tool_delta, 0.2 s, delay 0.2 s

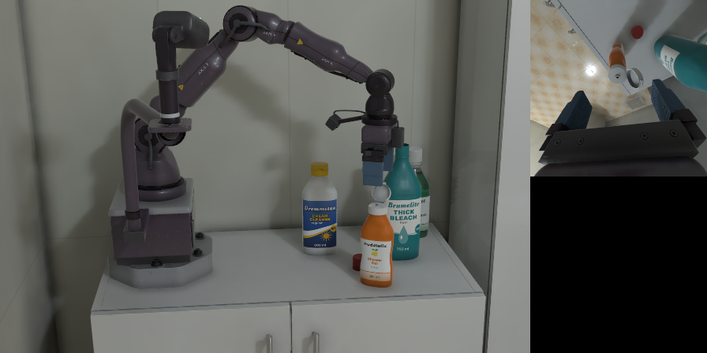R 218 470 1506, 0 100 0, 33 0 94, 94. Camera 716, -1 30 95, 100 2 0

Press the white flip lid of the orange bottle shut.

R498501514500500502500
